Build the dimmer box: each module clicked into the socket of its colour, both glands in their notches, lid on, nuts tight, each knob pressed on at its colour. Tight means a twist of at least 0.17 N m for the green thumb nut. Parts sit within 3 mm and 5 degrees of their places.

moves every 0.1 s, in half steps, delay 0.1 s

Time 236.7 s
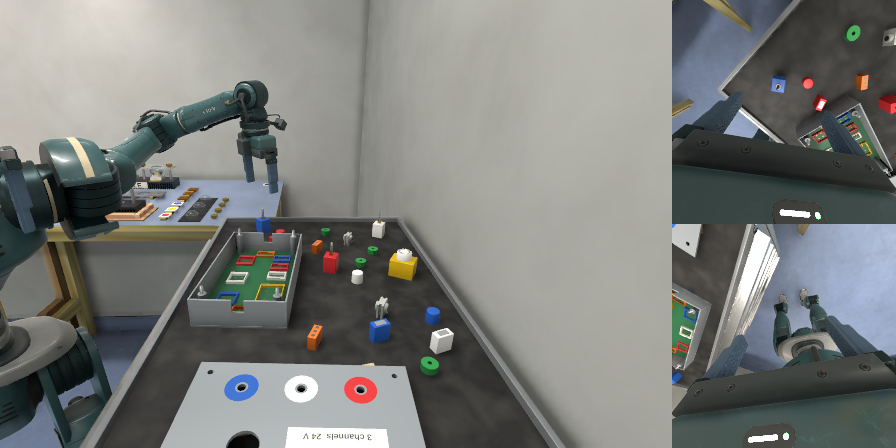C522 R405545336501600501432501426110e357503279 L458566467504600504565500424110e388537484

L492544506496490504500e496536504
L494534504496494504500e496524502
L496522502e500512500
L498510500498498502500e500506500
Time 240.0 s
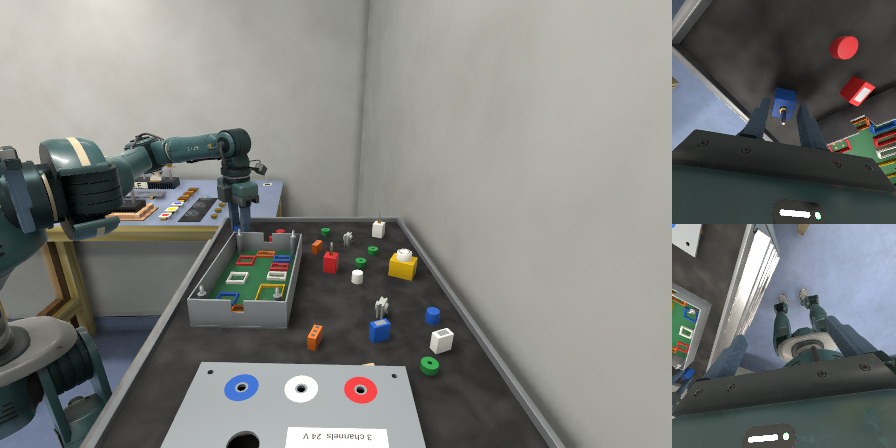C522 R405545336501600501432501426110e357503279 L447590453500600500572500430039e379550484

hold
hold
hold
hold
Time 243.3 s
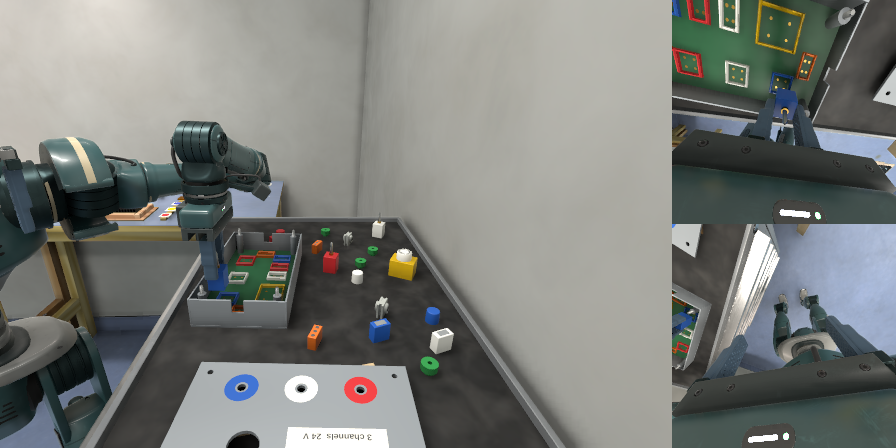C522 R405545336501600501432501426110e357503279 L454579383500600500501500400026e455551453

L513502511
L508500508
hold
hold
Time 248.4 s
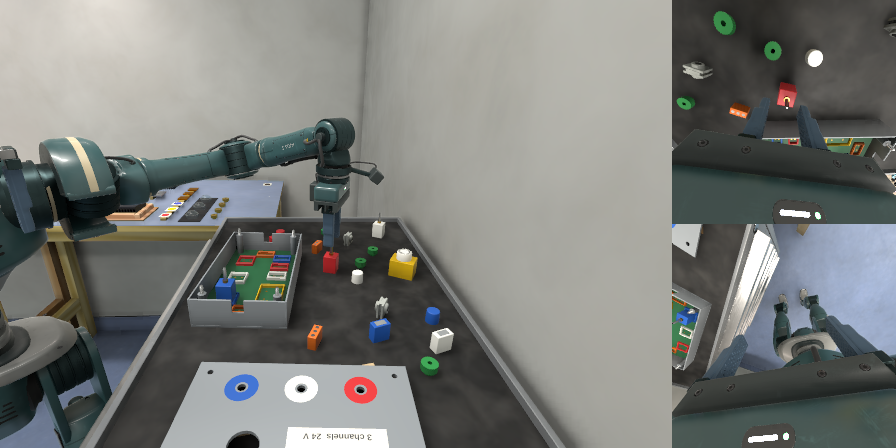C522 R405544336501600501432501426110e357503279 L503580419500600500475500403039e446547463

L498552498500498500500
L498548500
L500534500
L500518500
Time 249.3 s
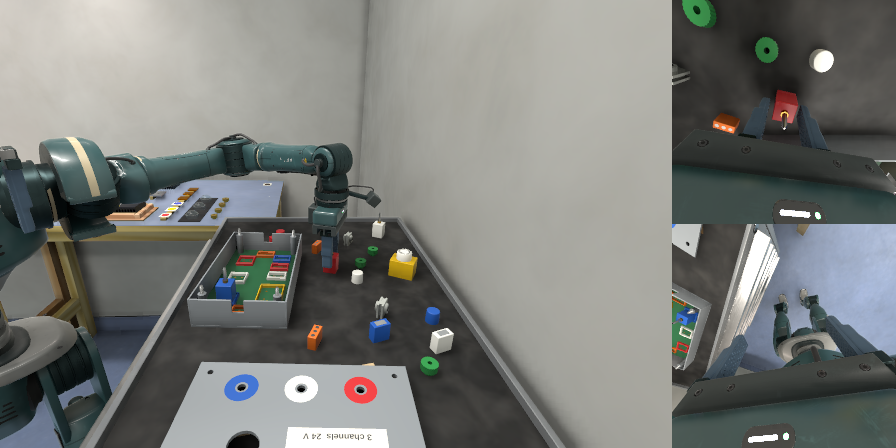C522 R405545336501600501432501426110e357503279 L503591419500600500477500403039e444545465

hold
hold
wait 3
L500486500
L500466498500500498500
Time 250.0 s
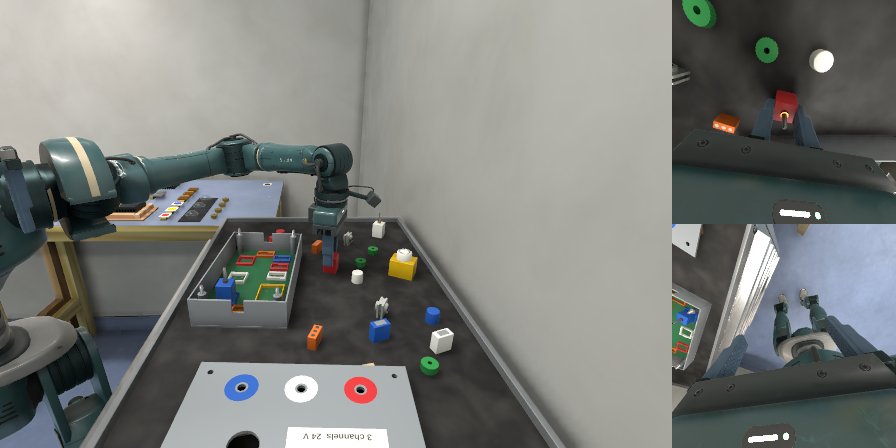C522 R405545336501600501432501426110e357503279 L503591419500600500477500403026e444545465

L500436498498500494500
L492416500493498490500
L458418504487494489500e464484530
L420438506485488489500
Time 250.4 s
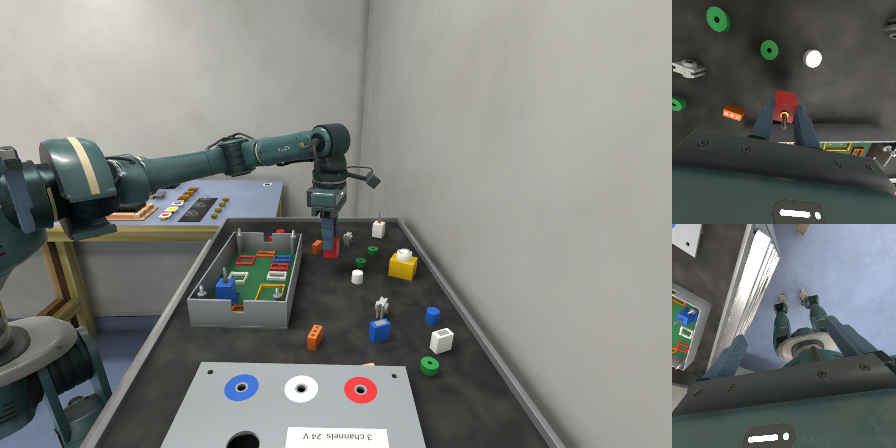C522 R405545336501600501432501426110e357503279 L503582419502600498477499403026e444545466

L392466508488484493500
L378488506492482500500
L376500505494482504500
L378504506496482506500
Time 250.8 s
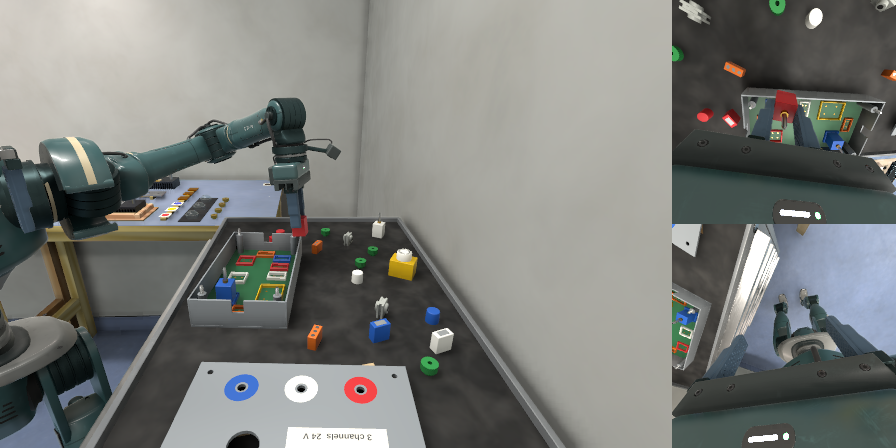C522 R405544336500600501432501426110e357503279 L483571420510599491487492401026e427539476

L388514506503484510500
L404526505509486514500
L440534501511492513500
L474534499511496511500e504498500
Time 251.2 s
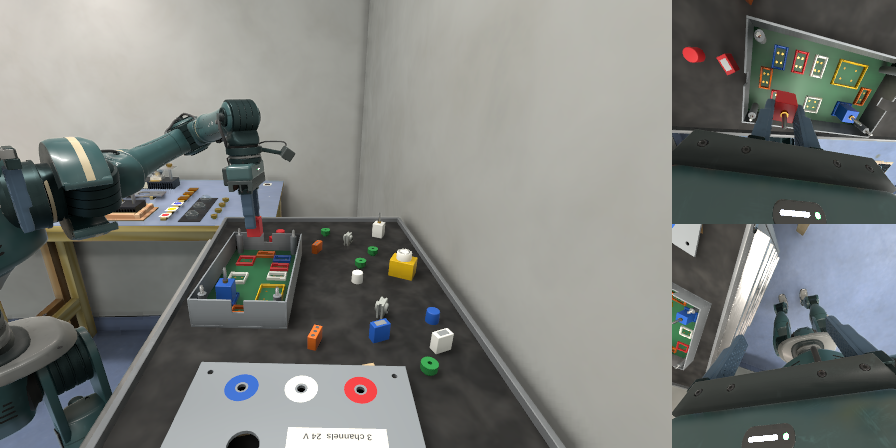C522 R405544336501600501432501426110e357503279 L460573422506600494499494400026e410536482

L494526500508500508500
L498518500
L498510500502500502500
L500506500
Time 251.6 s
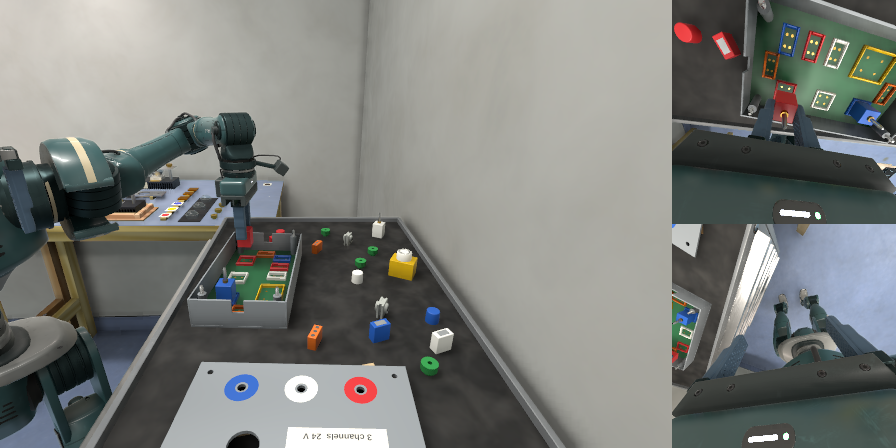C522 R405545336500600501432501426110e357503279 L456579422500600500501500400026e411535481

L502504500
hold
hold
hold
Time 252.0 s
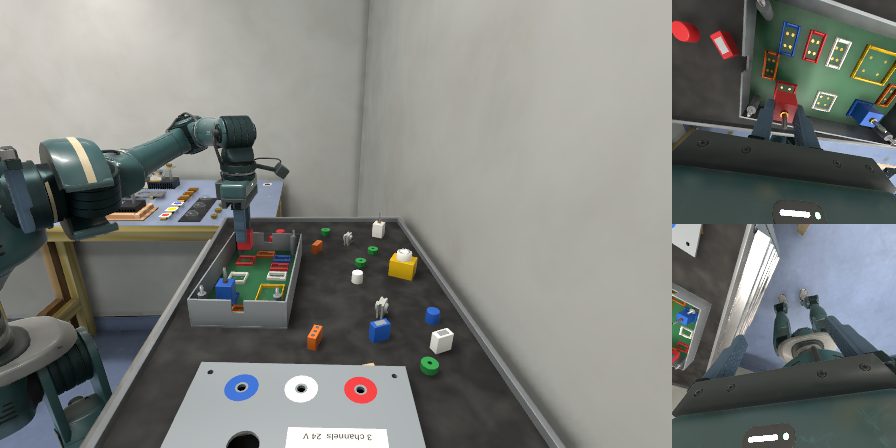C522 R405545336501600501432501426110e357503279 L457580422500600500501500400026e412535481

L500512500
L500532498
L500542498
L500542498
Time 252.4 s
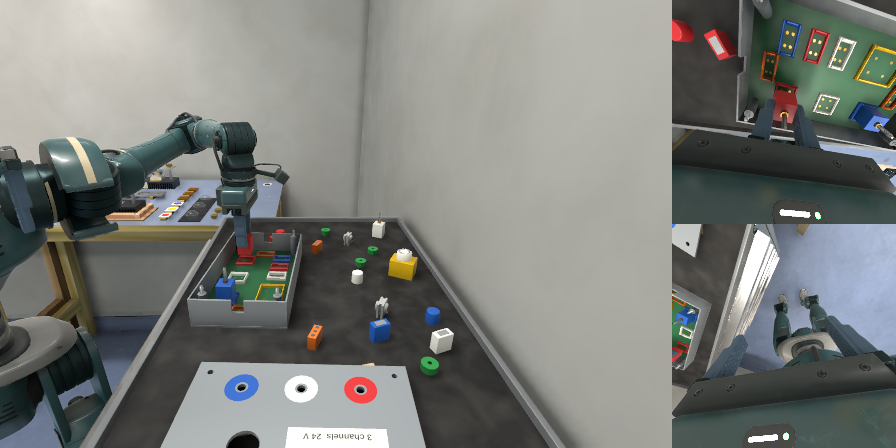C522 R405545336501600501432501426110e357503279 L456584421500600500501500400026e411535481

L500536500
L500532500
L502536500500502500500
L502534500
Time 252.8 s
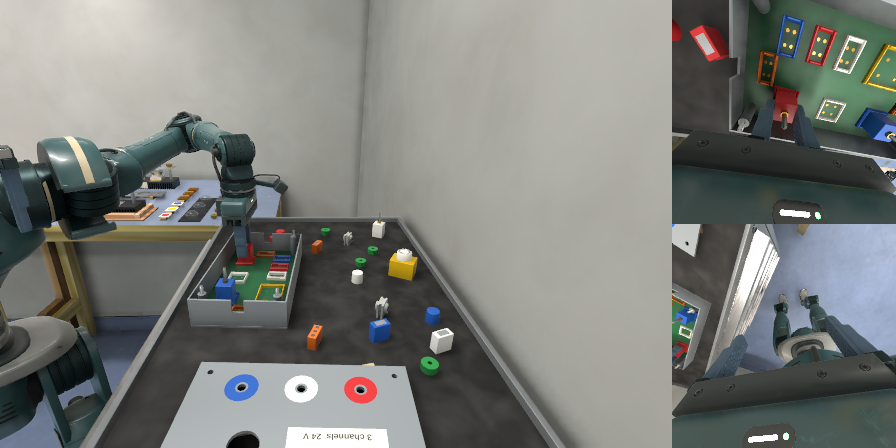C522 R404544336501600501432501426110e357503279 L456589421501600500501500400026e411534481

L502534500
hold
hold
hold
hold
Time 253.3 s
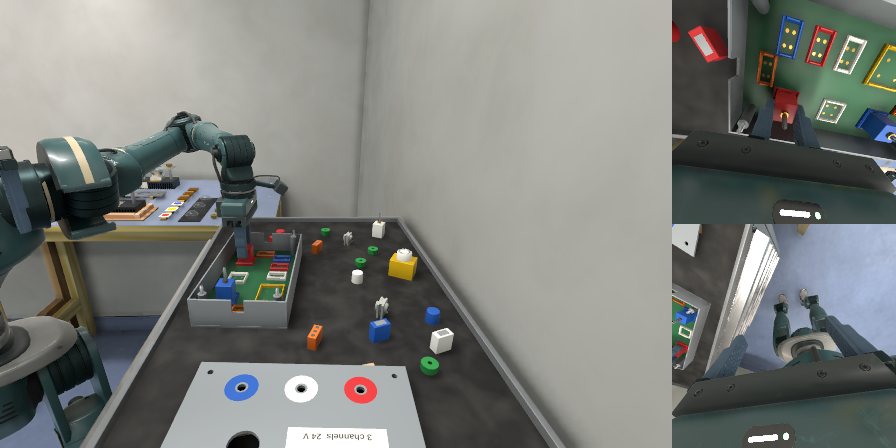C522 R404545336501600501432501426110e357503279 L456589421501600500501500400026e411534481

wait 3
L504504502
L502504500500500502510
L500502500500500502506
L498498498
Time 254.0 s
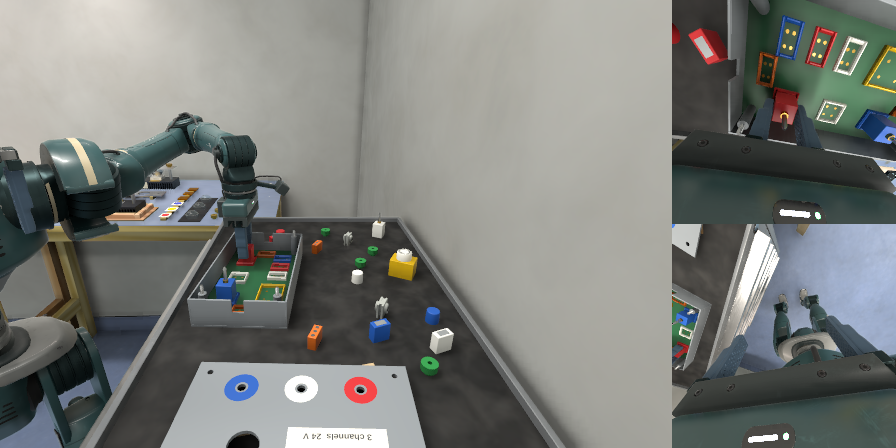C522 R405545336500600501432501426110e357503279 L457589421501600500501500400034e410535481

L498484500
L500472500
L502446500
L504426506500496500495
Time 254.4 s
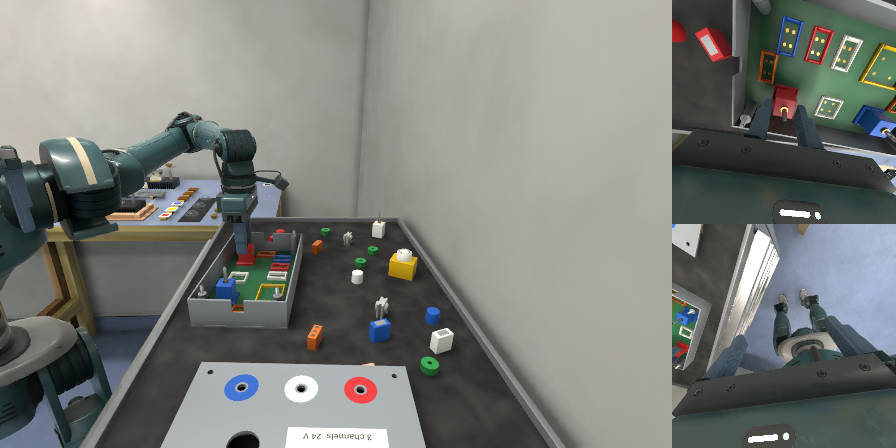C522 R405544336501600501432501426110e357503279 L457585421500600500501500400032e411534481

L518428533500476500500
L531444564500454500500e470476502
L545468590500440500500e460462498
L549492598502434500500
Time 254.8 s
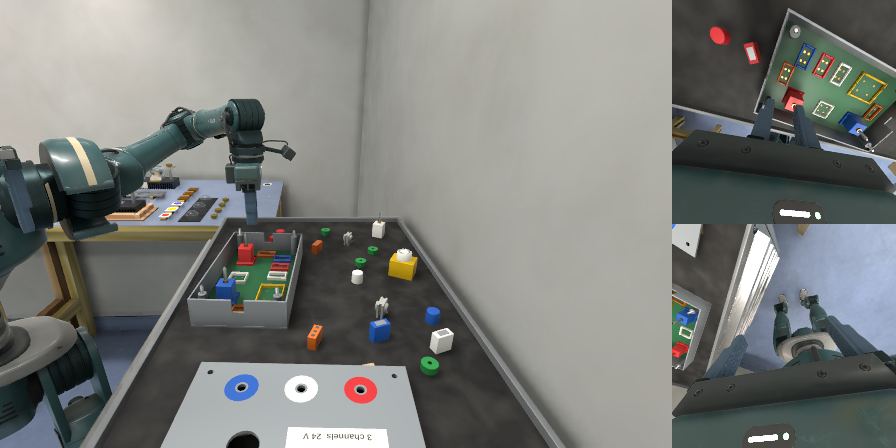C522 R405544336501600501432501426110e357503279 L461572430500600500522499403027e409532481

L542522584502442500500
L533544562500456500500
L518546537500476498500
L507536516
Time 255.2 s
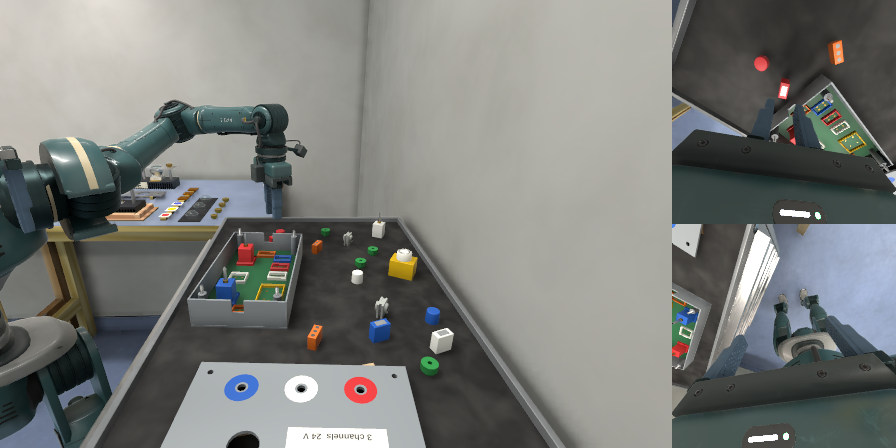C522 R405544336501600501432501426110e357503279 L469577446499600499556500417027e404528481

L500522502
L500512498502500500500
hold
L500504500
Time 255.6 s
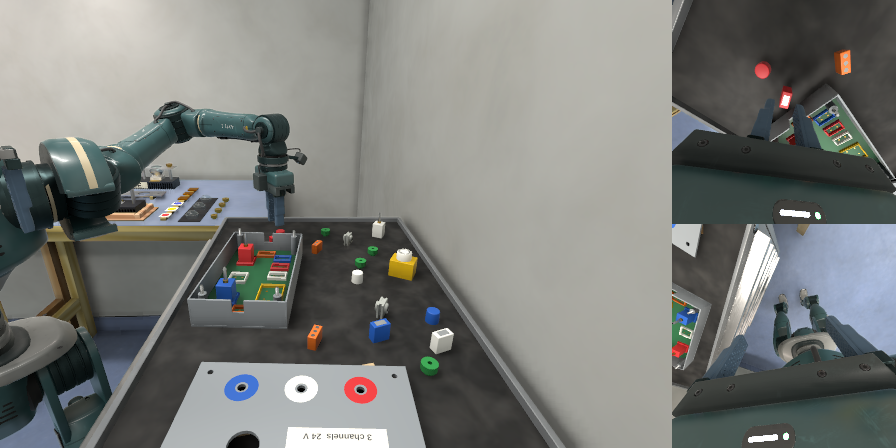C522 R405544336501600501432501426110e357503279 L470581446500600500558500418027e403528481

L500502500
hold
hold
L500512496
L500524494500502500500
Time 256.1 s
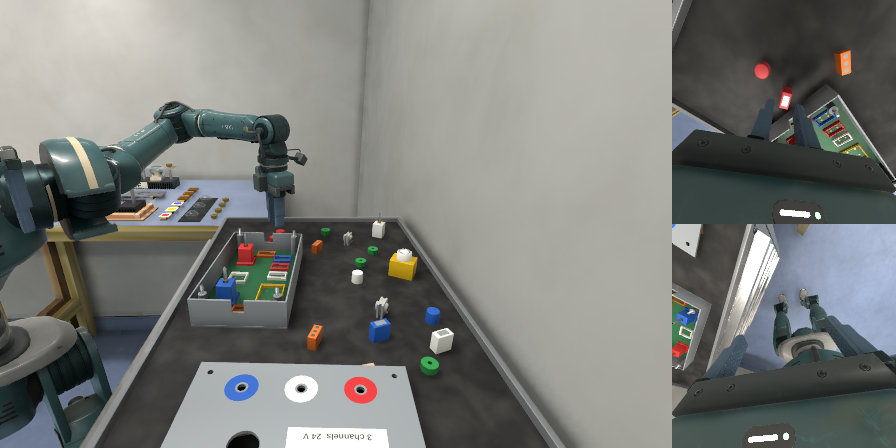C522 R405544336501600501432501426110e357503279 L470581446500600500558500418027e403528481

L498540494
L500550496500502500500
L500546498
L500532500
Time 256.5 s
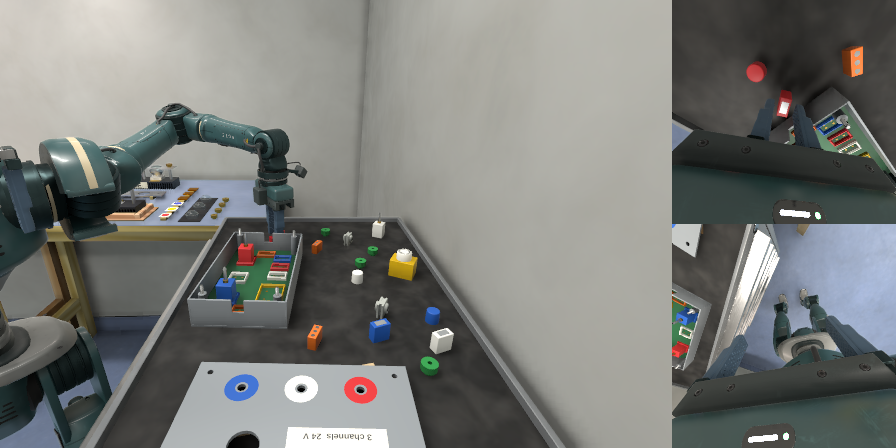C522 R405544336501600501432501426110e357503279 L470588445500600500557500418027e404529481

L500516500
hold
hold
L500500500500500500479
hold
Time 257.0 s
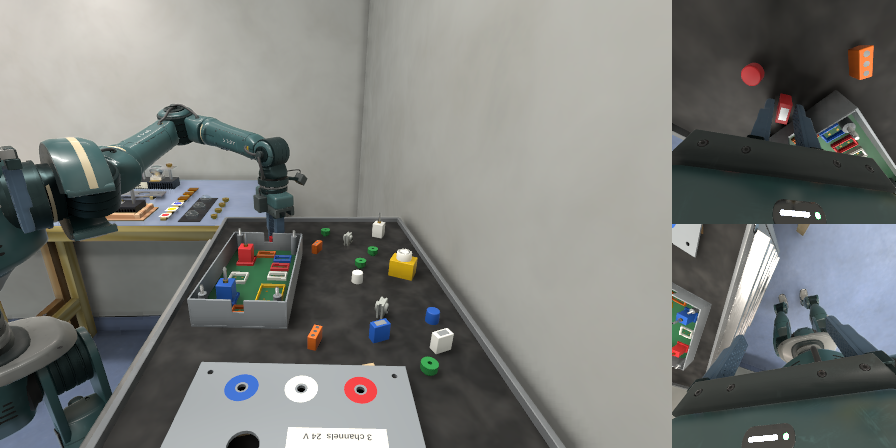C522 R405545336501600501432501426110e357503279 L470593445500600500557500418027e404529481

hold
hold
hold
hold
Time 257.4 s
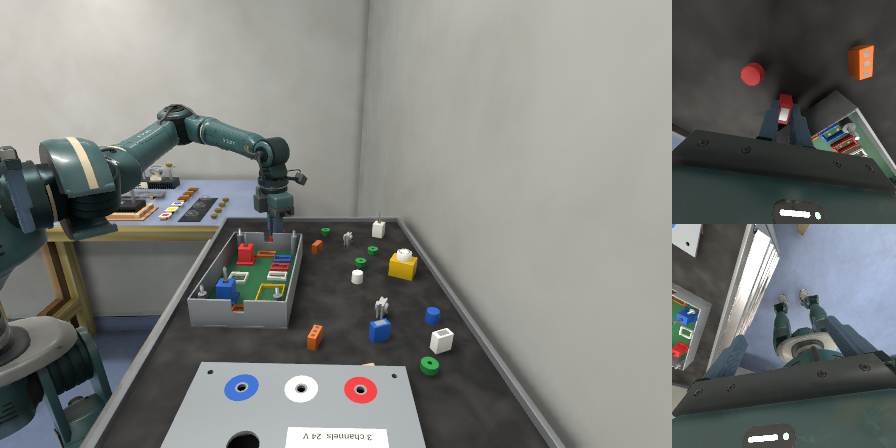C522 R405545336501600501432501426110e357503279 L470593445500600500557500418015e404529481

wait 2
L500486500
L500466500
L500436500
L502414494500504500500
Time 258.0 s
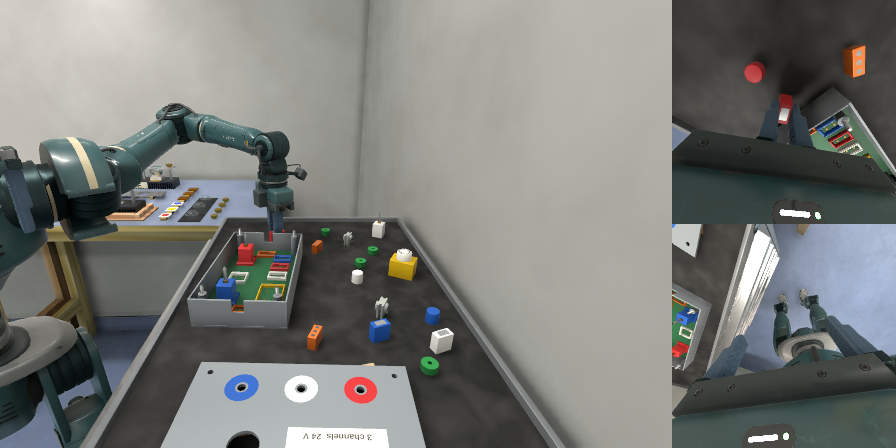C522 R405545336501600501432501426110e357503279 L470588445500600500557500418014e404529481

L508412464498520500500e530500494
L516428431498538502500e564512491
L525460401500556502500e593518481
L528492386500564500500
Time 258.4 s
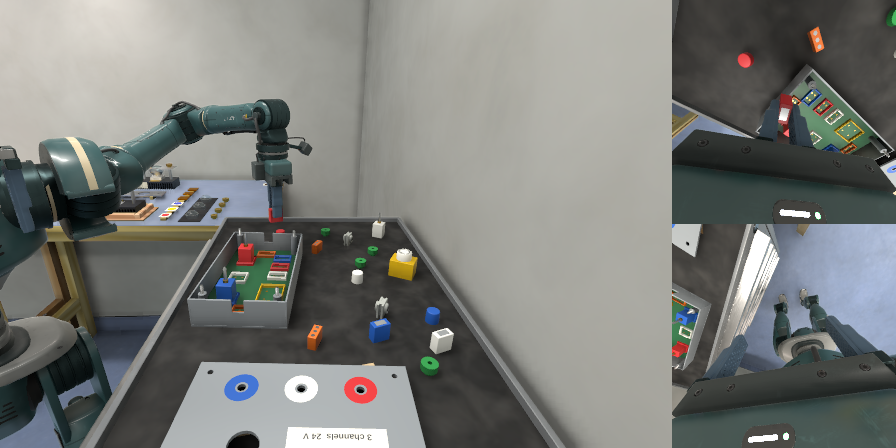C522 R405544336501600500432501426110e357503279 L472571436500600500541500409014e409529480

L524524395500560500500
L520544417500546500500
L509548451500528500500
L503540482
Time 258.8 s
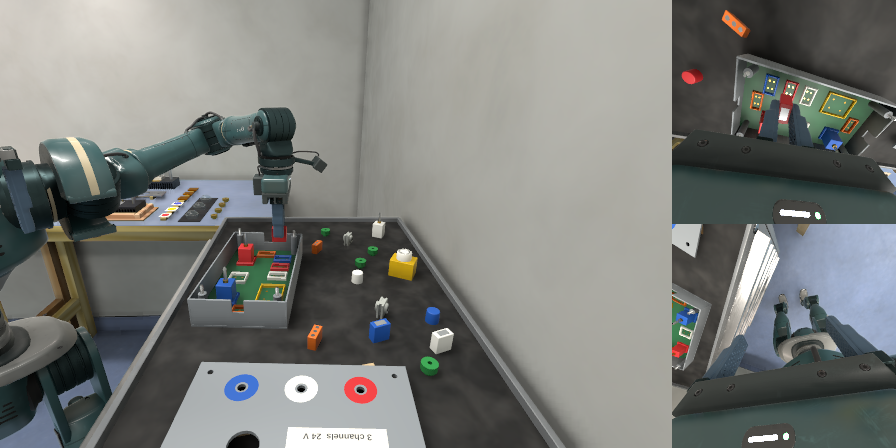C522 R405545336501600501432501426110e357503279 L476577417500600500503500400014e428534475

L500526498
L500516502
L500510500
L500506500
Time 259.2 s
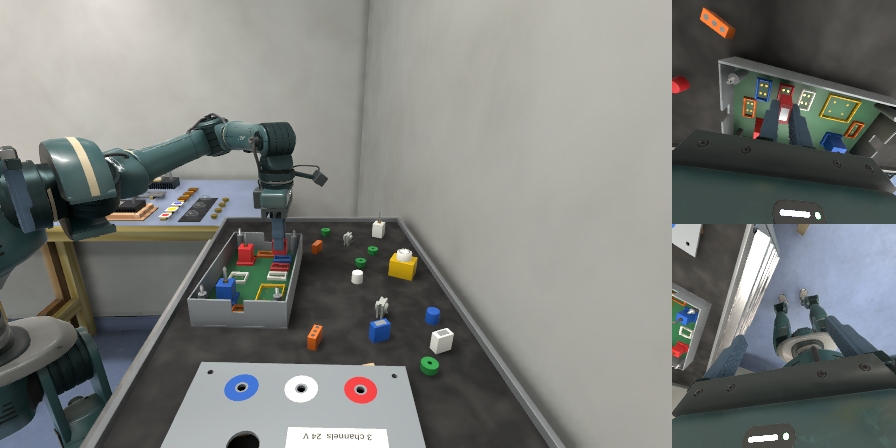C522 R405545336501600501432501426110e357503279 L476582416500600500501500400014e430535474

L500504500
hold
hold
hold
L500508500500502500500
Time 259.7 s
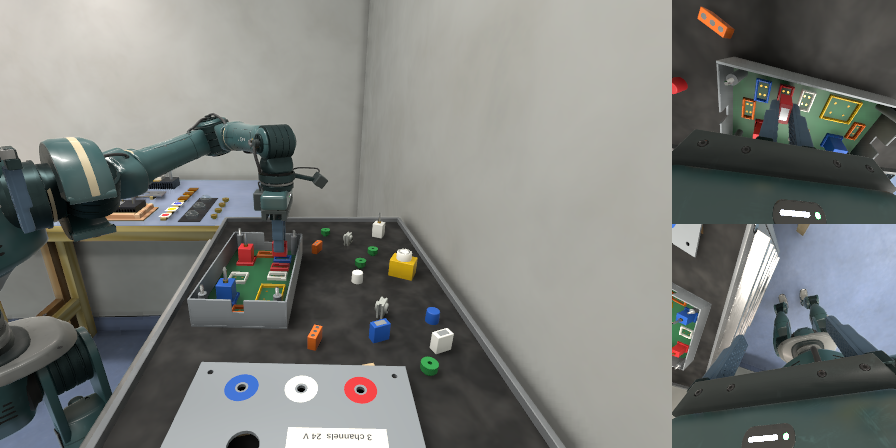C522 R405545336501600501432501426110e357503279 L476583416500600500501500400014e430535474

L500524500
L500536500500502500500
L500538500
L500534500
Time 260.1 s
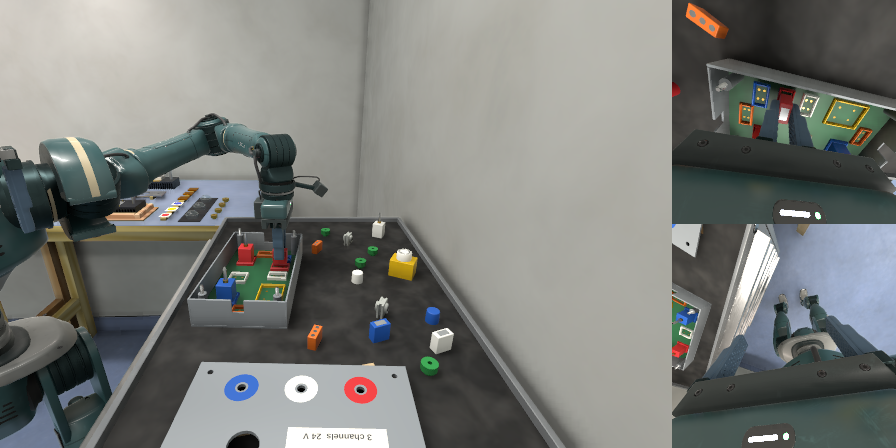C522 R405545336501600501432501426110e357503279 L476588416500600500500500400014e429534474

L500532502
L500538502
L500540502
L500542502
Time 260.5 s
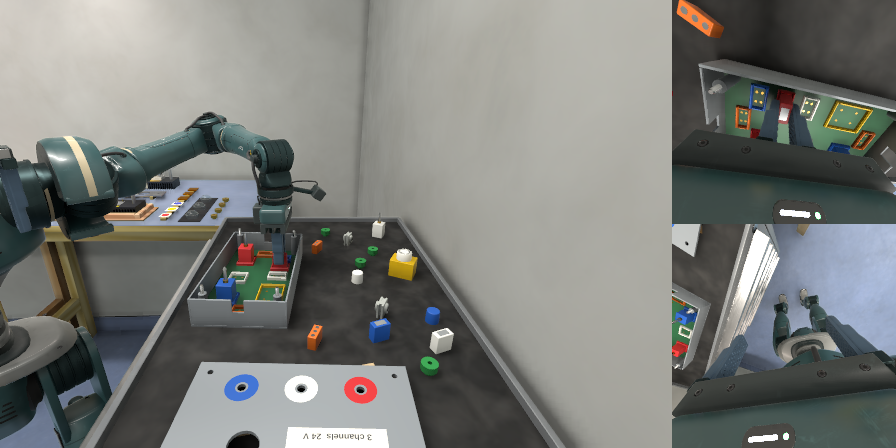C522 R404544336501600501432501426110e357503279 L476590415502600499500499400014e429534474

hold
hold
L500536502
L500538502
hold
L500540502
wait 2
L502506502
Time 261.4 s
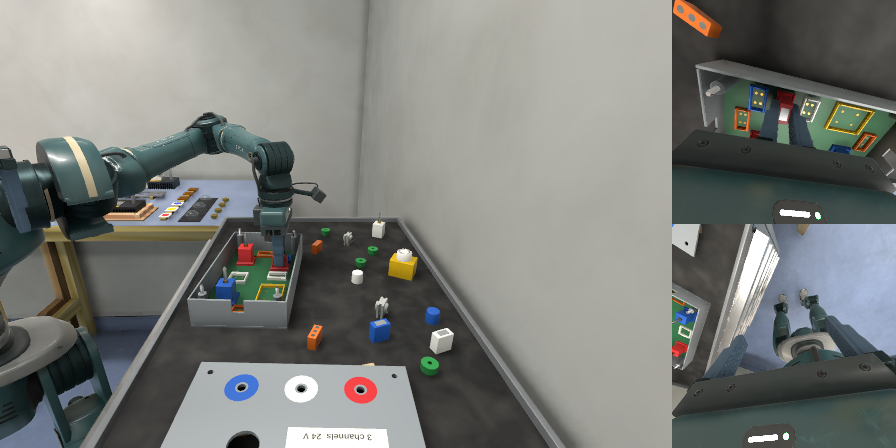C522 R404544336501600501432501426110e357503279 L476591415502600499500499400014e429534474

L500506502502500504510
L500506502500500504506
L498500500
L498482498
